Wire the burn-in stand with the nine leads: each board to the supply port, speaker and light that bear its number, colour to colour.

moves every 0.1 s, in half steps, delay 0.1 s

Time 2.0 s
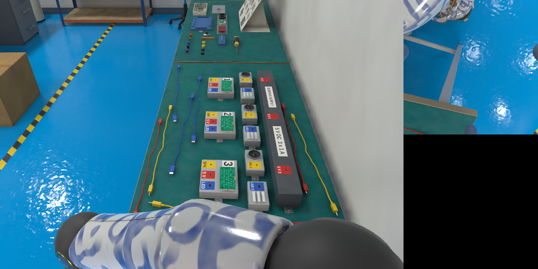C537 R459653316500600500403500526142t500418647i571541647m429541647e520552278

hold
R500496500
R500484500e500486500
R500470500e498468501
R500458500e500458500
R500450500e503458496
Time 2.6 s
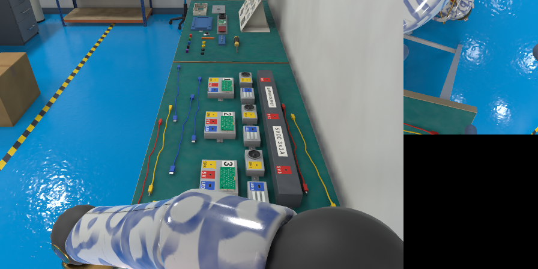C537 R459647316500600500403499526142t500418647i571541647m429541647e521547278

R500450500e503460496
R500456500e502460499
R500460500e500460500
R500460500e500460500
R500462500e500460500
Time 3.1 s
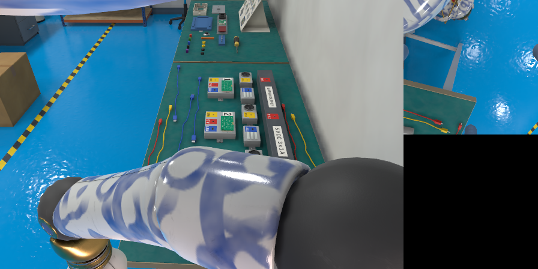C537 R459635316500600500403500526142t500418647i571541647m429541647e521536277

R500462500e500460500
R500462500e500460500
R502462499e500460500
R502462499e499460503
R500470500e496458506
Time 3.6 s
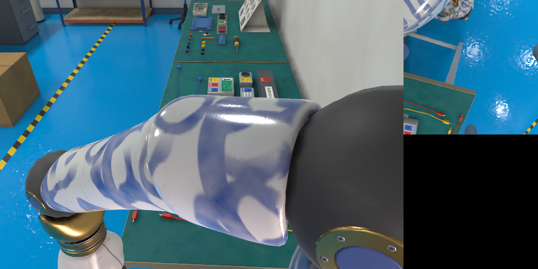C537 R459625316500600500403500526142t500418647i571541647m429541647e521527277

R501484502e495472504
hold
hold
R500498500
hold
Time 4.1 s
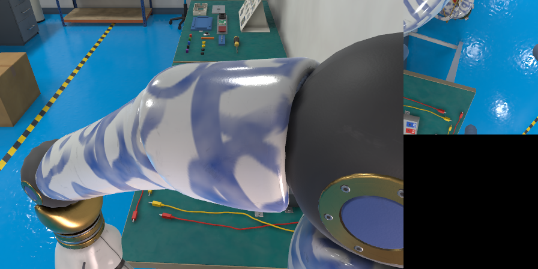C537 R459622316500600500403500526142t500418647i571541647m429541647e520521278

Rt500501500i499499500m501499500
Rt500504500i494496501m506496501
Rt500522506i478487506m522487506
Rt500535507i476487505m524487505
Rt500535505i476487503m524487503
Rt500539498i476487500m524487500
Rt500541490i477487498m523487498
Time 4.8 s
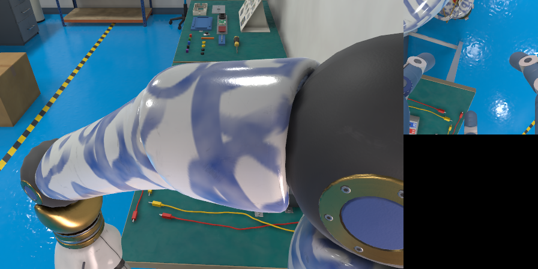C537 R459622316500600500403500526089t500451654i547527652m453527652e520521278

Rt500540483i482489496m518489496
Rt500536477i487492496m513492496
Rt500531471i493496496m507496496
Rt500524475
Rt500518479
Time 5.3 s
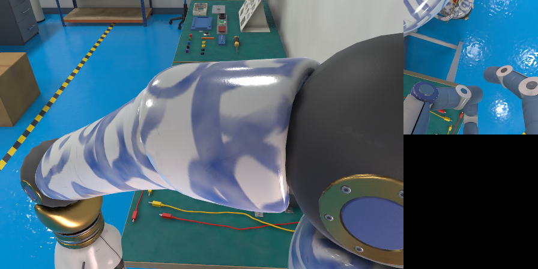C537 R459622316500600500403500526026t500516623i521512647m479512647e520521278

Rt500509484
hold
Rt500501493
Rt500500496
hold
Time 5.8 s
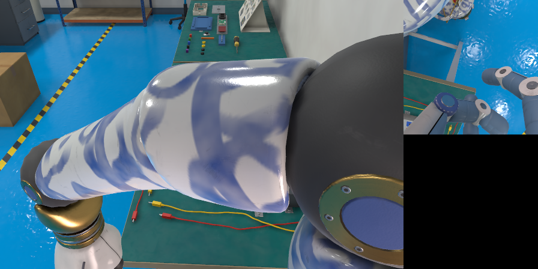C537 R459622316500600500403500526033t500529602i520512646m480512646e520521278

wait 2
Rt500500501
B500502499
Rt500500501 B499504497
Rt500500501 B498506495
Rt500500501 B498508493
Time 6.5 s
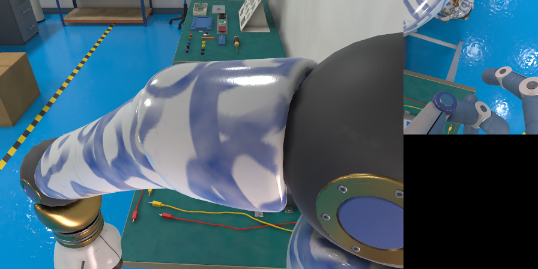C537 R459622316500600500403499526033t500529601i520512646m480512646e520521278

B498509492
B498511491
B497513489
B496516487
B496518486
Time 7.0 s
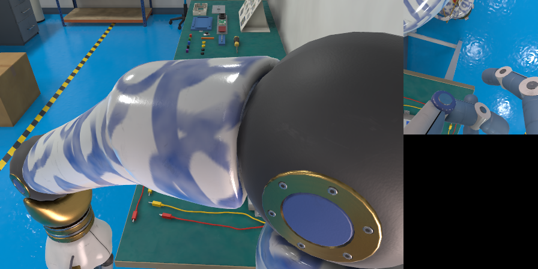C537 R455622318500600500404499529033t500529602i520512646m480512646e514521278

B496519485
B496520483
B495522481
B495524480
B494526479
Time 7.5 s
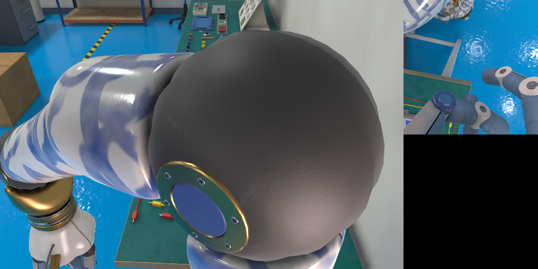C537 R446622323500600500407499536033t500529602i520512646m480512646e502521280

R500500500 B494528477
B494530475
B494531475
B493532474
B493533473
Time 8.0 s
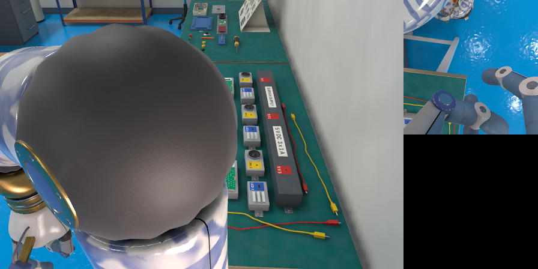C537 R437622330500600500410500543033t500528602i520512646m480512646e490521282

B493534471
B493536470
B492538469
B492539469
B492540467
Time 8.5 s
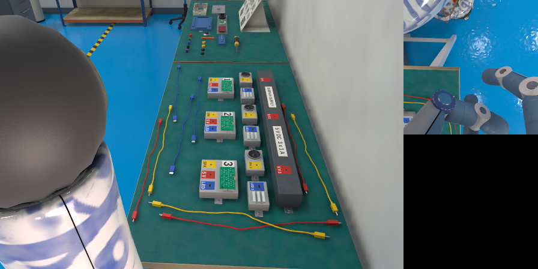C537 R424622342500600500416499554033t500529602i520512646m480512646e469521288

B492540466
B492541466
B491542466
B491543465
B491544464
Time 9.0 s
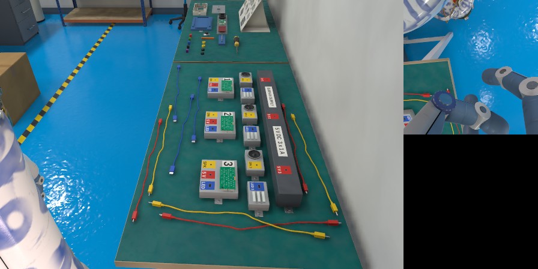C537 R413622354500600500423499563033t500529602i520512646m480512646e453521295

B492544463
B491545463
B491545463
B491546463
B491546462
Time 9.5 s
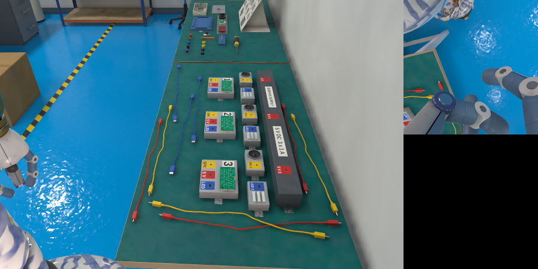C537 R402622371500600501432500574033t500528602i520512646m480512646e434521306

B491547462
B491546462
B491546462
B491546462
B490546462
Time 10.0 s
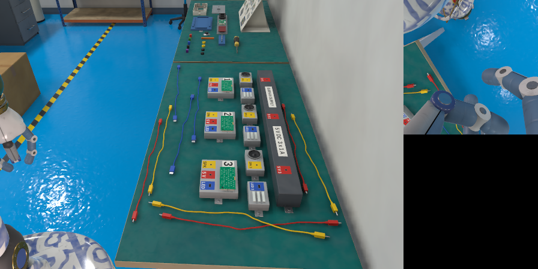C537 R393622390500600500444500583033t500529602i520512646m480512646e415521321

B490546462
B491546463
B492546463
B491545463
B491544463
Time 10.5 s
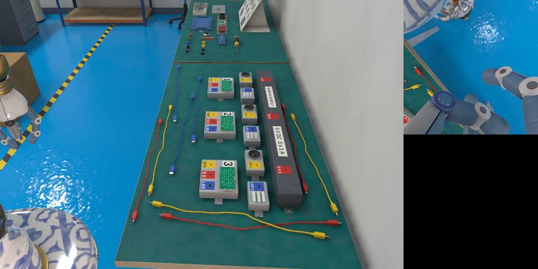C537 R387622409500600501456500590033t500529602i520512646m480512646e399521339

B491543464
B492542465
B492542466
B492541466
B492540467
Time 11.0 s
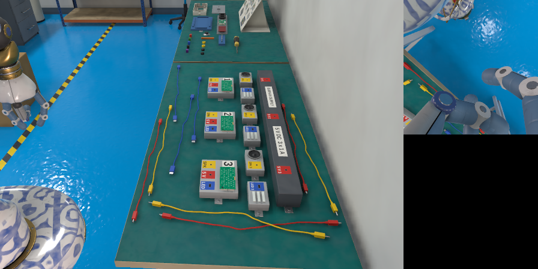C537 R384622430500600501470499595033t500529602i520512646m480512646e384521360

B492539468
B492538469
B492537470
B492536471
B493534472
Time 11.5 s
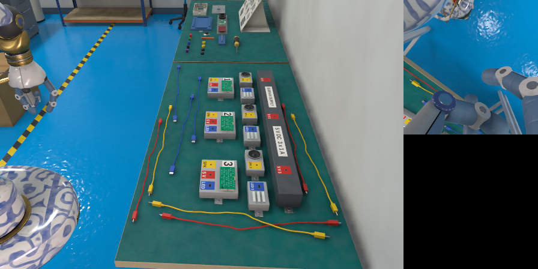C537 R384622447500600501482500598033t500528602i520512646m480512646e375521378

B494532473
B494531474
B493530475
B493529477
B494527478
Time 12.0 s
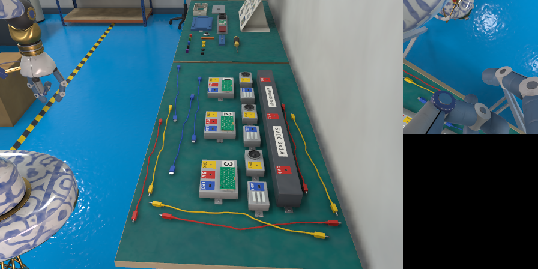C537 R385622460500600500491500600034t500529602i520512646m480512646e371521390

B495525479
B495524480
B495522482
B496520484
B496518485
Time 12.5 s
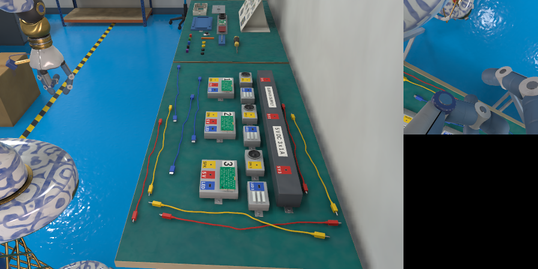C537 R387622472500600500499500600033t500529602i520512646m480512646e367521404

B497516486
B497514488
B497513490
B497511491
B498509493
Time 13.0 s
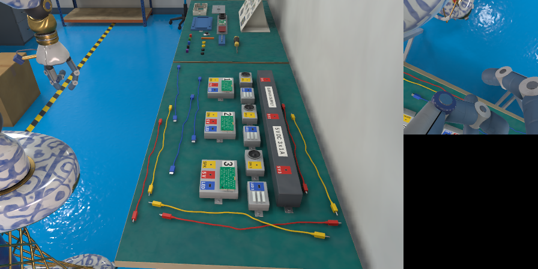C537 R389622478500600500504500600033t500529602i520512646m480512646e365521411

B499507494
B499505496
B499503498
hold
hold
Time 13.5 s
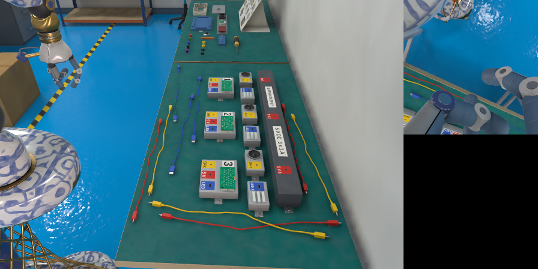C537 R389622481500600500506500600033t500529602i520512646m480512646e365521413

hold
B501502500
B504506500
B509513500
B514519500
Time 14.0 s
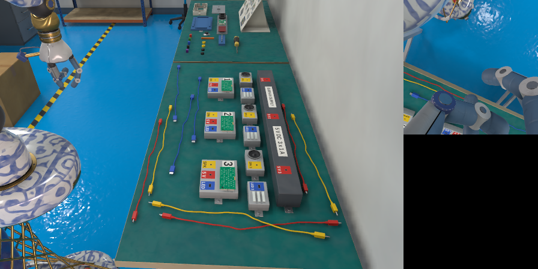C537 R390622482500600501506499600033t500529602i520512646m480512646e367521416

B518526500
B522531500
B526536500
B529541500
B532546500
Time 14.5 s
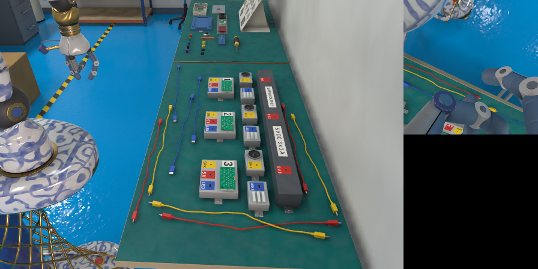C537 R403622498500600501506499600033t500529602i520512646m480512646e381521433

B534549500
B537552500
B539554500
B540557500
B540558500
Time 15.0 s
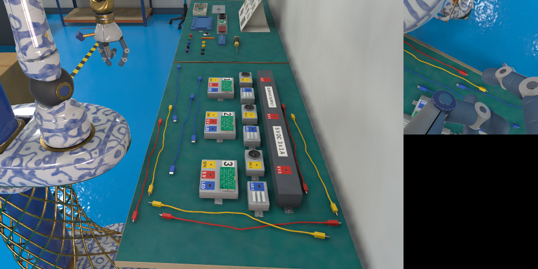C537 R425622525500600501506499600033t500528602i520512646m480512646e403521461

B541558500
B541557501
B540557501
B538555500
B537552500
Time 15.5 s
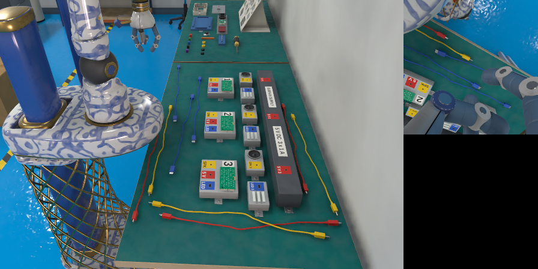C537 R449622555500600500505500600034t500529602i520512646m480512646e427521491

B535549500
B532545500
B528541500
B525536500
B522531500
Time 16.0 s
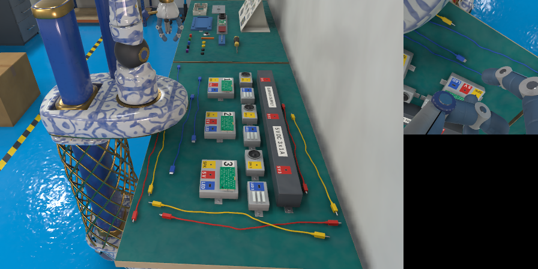C537 R466623578500600500505500600033t500529602i520512646m480512646e442521510

B518525500
B513519500
B509513500
B505506500
hold
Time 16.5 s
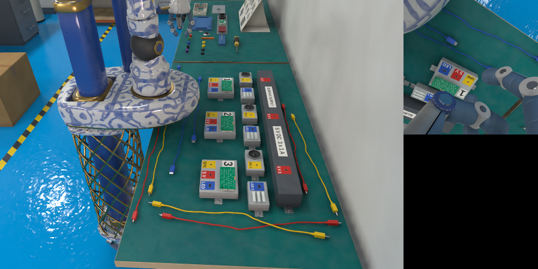C537 R476623590500600500505500600033t500529602i520512646m480512646e452521522

hold
hold
hold
hold
hold
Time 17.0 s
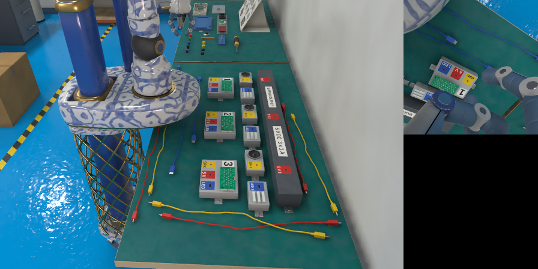C537 R476622590500600500505500600033t500529602i520512646m480512646e452521522

hold
R508502489
R518506476
R531514454
R544520435497498499500
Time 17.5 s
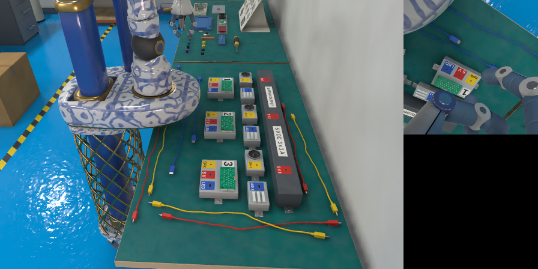C537 R479624586500600501505499600034t500529602i520512646m480512646e451521521

R558524417495496498500
R565528409492494497500
R567528404489494496500
R569528403488494494500
R571528402488494494500
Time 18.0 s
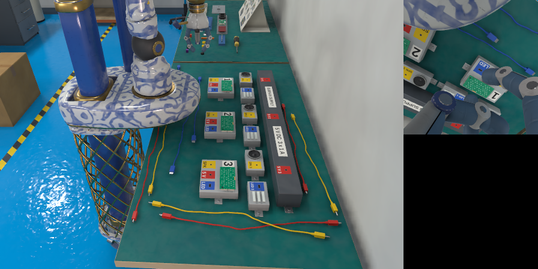C537 R498632560502600494501506600034t500529602i520512646m480512646e450521517

R569526403487492495500
R569526403487492495500
R569526403487492495500
R571526402484492494500
R571524402484492494500
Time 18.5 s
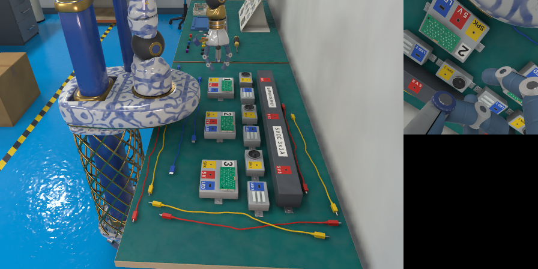C537 R517639533506598484494517598033t500528602i520512646m480512646e459521521

R570524405484490494500
R571526402484490494500
R571526402484492494500
R571524402482492495500
R571524402482490495500
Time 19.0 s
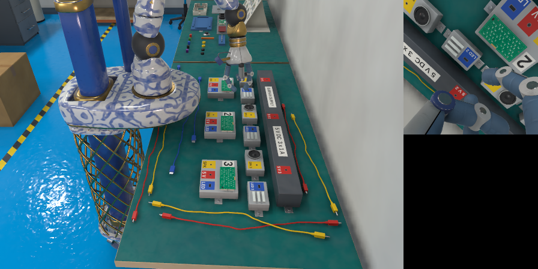C537 R537646507511595471487530595034t500529602i520512646m480512646e477525526

R572526404482490495500
R571526402483492497500e579536509
R571526402483492497500
R572526404483490497500
R572528404485490496500
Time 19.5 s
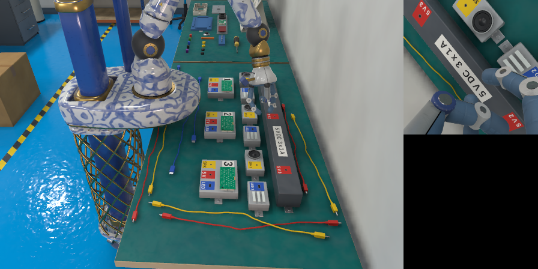C537 R556653480515590459480543588034t500529602i520512646m480512646e498535526

R572530404485492496500
R572530404485492496500
R572532404485492496500
R570534405486492498500
R570536405486492498500
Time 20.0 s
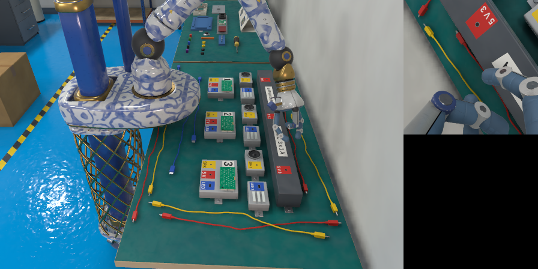C537 R575662454519584449475554580034t500529602i520512646m480512646e516550517

R570540405488494497500
R569544408489494496500
R566548411490494498500
R555552421490496498500
R542552434492496497500
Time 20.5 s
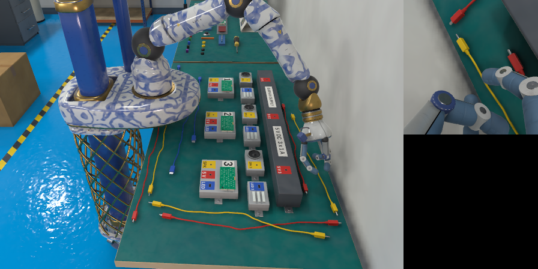C537 R592674429521579443472561574033t500528602i520512646m480512646e528572501

R525542459
R510532480
R503516492
hold
hold
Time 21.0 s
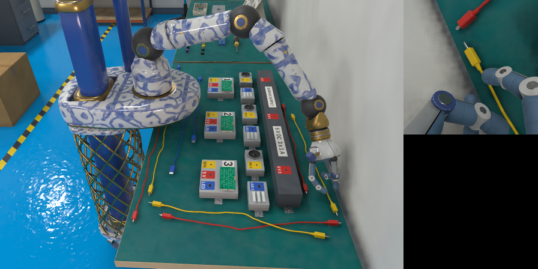C537 R596681423523578441472563572034t500529602i520512646m480512646e530581497

hold
R500508487
R502514471500498500500
R503516465
R502516468500498500500
